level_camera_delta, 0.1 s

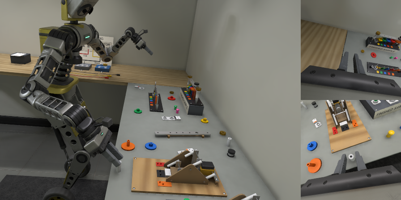R -63 486 632, 70 71 -7, -10 0 -100, 27. L 34 282 1625, 79 62 0, 1 0 -100, 17. Base. Camera 535, 4 37 93, 99 -10 0

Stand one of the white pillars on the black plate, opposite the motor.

R505510500500500500500 L500500500
